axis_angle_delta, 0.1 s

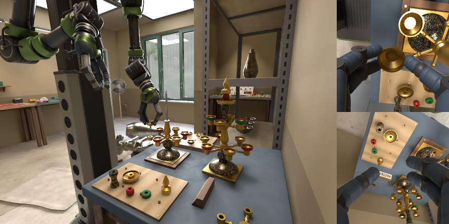R 300 -229 327, 19 10 -98, -49 87 0, 35, tips 0 -26 145, 12 25 146, -12 25 146. L 313 0 154, -3 0 -100, 100 1 -3, 27, tips 0 22 145, 12 -22 146, -12 -22 146. Base. Camera 748 -556 333, -51 84 -19, 86 51 -3

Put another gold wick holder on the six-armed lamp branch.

right gripper: 3.5; thumb: 0.0 0.0 0.0; index: 0.0 0.0 0.0; middle: 0.0 -0.1 0.0
left position: 2.1 -3.3 -1.0; rotation: -0.09 0.06 -0.99 5.6; gripper: 1.2; thumb: 0.0 -1.2 -0.4; index: 0.0 1.1 -0.3; middle: 0.0 1.1 -0.3
base: 0.0 0.0 0.0
